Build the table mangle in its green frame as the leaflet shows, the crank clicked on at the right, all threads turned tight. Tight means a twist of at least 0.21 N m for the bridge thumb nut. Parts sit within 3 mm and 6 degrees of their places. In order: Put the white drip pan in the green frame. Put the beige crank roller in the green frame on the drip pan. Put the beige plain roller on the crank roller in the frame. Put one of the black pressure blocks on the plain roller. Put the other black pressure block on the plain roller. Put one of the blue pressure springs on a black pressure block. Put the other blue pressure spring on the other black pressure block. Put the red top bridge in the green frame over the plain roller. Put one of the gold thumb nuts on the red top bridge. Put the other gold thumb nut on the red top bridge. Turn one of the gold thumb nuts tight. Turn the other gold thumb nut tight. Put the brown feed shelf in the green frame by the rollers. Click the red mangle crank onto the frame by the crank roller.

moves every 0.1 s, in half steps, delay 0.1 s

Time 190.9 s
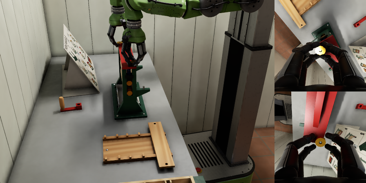C529 R478625601501600500407501464026t518479647i518521647m482521647r482479647e541589636 L495625541498600497410500544004t517511648i518491646m482495645r482504645e572568557

L501498502502514499500
L503496501500526500500t502491497i500505498r500501500
L503496501500534500500t503486494i500508496r500502499
L503496501500538500500t504482492i500511495
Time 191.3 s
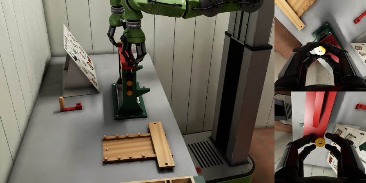C529 R477625601501600500407501464026t518479647i518521647m482521647r482479647e541589636 L495625540498600498417500555001t519509647i518492646m482496644r482506645e572568557

L501496502500538500500t502482490i500514493r500498498e496504498
L501496502500538500500t499487492i500517491r500494497
L501496502500538500500t496498498i500517492r500490497
L501496502501538502500
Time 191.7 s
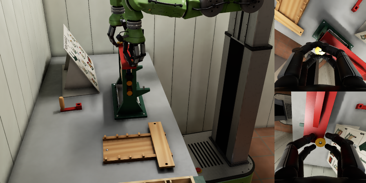C529 R478625601501600501407501464026t518479647i518521647m482521647r482479647e541589636 L496625540498600498435500576000t522496641i518490646m482500643r482509645e573568557

L501498502501538502500t497508504i500506498r500495499e499504498
L501498502500536500500
L499498503500524500500
Lt497513506m500501499
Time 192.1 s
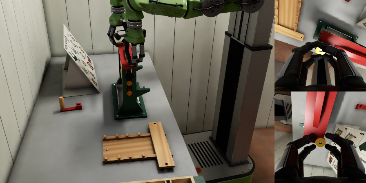C529 R478625601501600501407501464026t518479647i518521647m482521647r482479647e541589636 L496625540497600499457500590000t520497641i518489647m482501642r482512647e573568557

Lt495521509
L501498502500500500500t492528510
Lt491534511
L501500504t490535510i500507497
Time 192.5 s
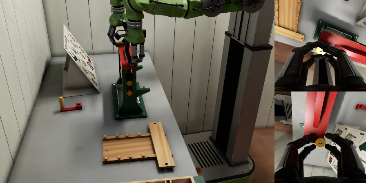C529 R478625601501600501407501464026t518479647i518521647m482521647r482479647e541589636 L496625540497600499457499590000t519500642i518492646m482502643r482513647e573568557

Lt489535509i500509496
Lt495519507i500503499
Lt499503501i500502499r500486494
L498504511501498497500t500502501i500499500r500494498
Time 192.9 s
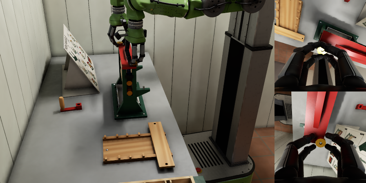C529 R478625601501600501407501464026t518479647i518521647m482521647r482479647e541589636 L496624539496600499457499590000t519503644i518495645m482502642r482514648e574568557

L499504510501490497500t500503500i500498500r500501500
L500502507499484498500t499506500i500497500m500499500r500503500e493510500
L499502506500482500500t499507500i500496500m500499500r500503500
L499502506500482500500t499508501i500495500m500499500r500503500
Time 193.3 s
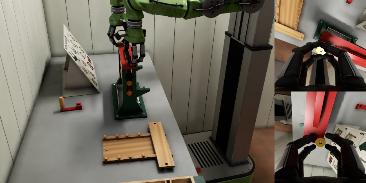C529 R478625601501600500406501465026t518479647i518521647m482521647r482479647e540590636 L496625540497600498450500586000t520503642i518491645m482500642r482515648e573569557

L501502504500484500500t499509502i500495500m500497500r500504500
L499502506502490499500t499517504i500490501m500485503r500508499
Lt498522505i500490501m500478504
L501502504500498500500t498524506m500475505r500503499
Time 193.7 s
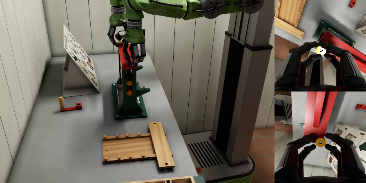C529 R478625601501600500407501465026t518479647i518521647m482521647r482479647e540590636 L495625540497600499442499582014t519513643i518483646m482494642r482520647e573570557

Lt499508502m500479504
L504498502t500501500i500499500m500496501r500499500
R504484502 L504484502t501495499i500501500m500504500r500498500
R504464502 L504468502t501495499
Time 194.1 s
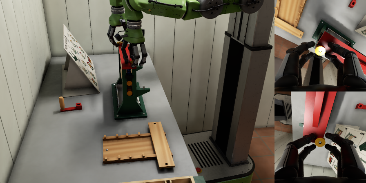C529 R477625601501600500407501465026t518479647i518521647m482521647r482479647e541590636 L495625540497600499442499581033t518527647i518478646m482473647r482522646e573570557

R504454502 L504458502t500496500m500505500e492492498
R504454502 L504456502t500499500m500501500
R503468501 L501470502t500491497i500514495m500514495r500486495e489498498
L503488501t500498500i500501500m500501500r500499500
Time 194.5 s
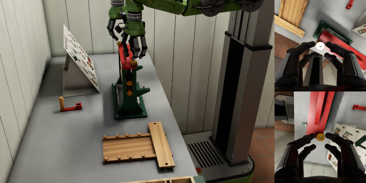C529 R478616601501600500407501464026t518479647i518521647m482521647r482479647e541581636 L496616540497600499442499581023t519521646i518482645m482481646r482518646e572568557

Lt500492498i500511497m500512496r500489496
L500498500t500502502i500494502m500495502r500507502
Li500495502r500506502
Lt500500501i500497502m500497502r500501502
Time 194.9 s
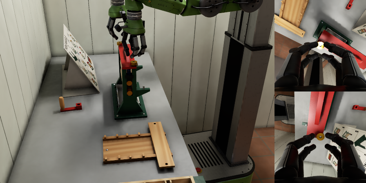C529 R478616601501600500407501464026t518479647i518521647m482521647r482479647e541580636 L495616540497600499442499581016t519517646i518485645m482485645r482514645e572568557

Lt500478493i500486501m500486501r500483493
Lt500475491i500481503m500481503r500483493
Lt500480492i500481503m500481503r500483492
Li500481501m500481501r500488493
